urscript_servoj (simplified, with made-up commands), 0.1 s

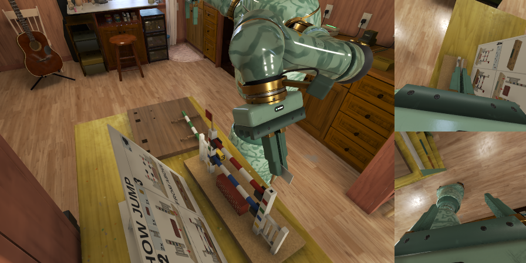R joints 124 58 -75 128 -110 139 -157, 337 -237 286, 0 0 -100, 0 -100 0, 110. L joints 124 69 -97 66 115 -140 142, 463 669 263, -9 48 -87, 98 19 0, 4. Torso joints 275. Base. Camera 675 860 559, -24 -72 -65, -95 32 -1
right: servoj([2.1721, 1.0166, -1.3122, 2.2289, -1.9224, 2.4332, -2.7353])
right: rq_move(0)
left: servoj([2.1694, 1.2084, -1.6920, 1.1529, 2.0055, -2.4513, 2.4699])
left: rq_move(246)
set_torso([0.275])
set_base([0.000, 0.000, 0.0000])

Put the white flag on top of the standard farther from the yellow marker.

left: servoj([2.1577, 1.2207, -1.6904, 1.1590, 1.9856, -2.4330, 2.4610])
left: rq_move(255)
set_base([0.000, 0.000, -0.0001])
